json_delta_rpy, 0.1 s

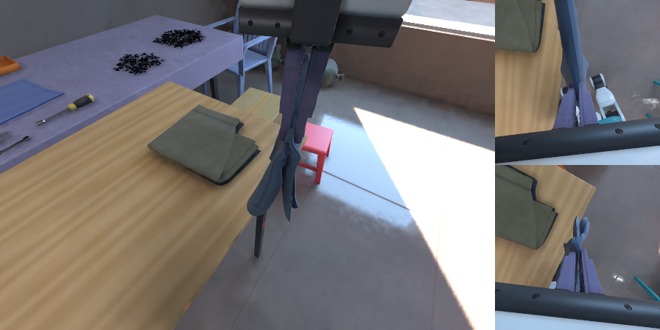R 563 -88 310, 0 -1 -100, -23 -97 1, 8. L 374 -45 311, 0 0 -100, -22 -98 0, 6. Base. Head 3 49. Camera 148 4 497, 65 3 -76, 5 -100 0

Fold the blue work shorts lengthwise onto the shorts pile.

{"right": {"position": {"x": 0.0, "y": -0.4, "z": 0.2}, "grip": 0.05}, "left": {"position": {"x": -0.2, "y": -0.4, "z": 0.2}, "grip": 0.03}, "base": {"forward": 3.6, "left": 0.3, "turn_left": 1.9}}
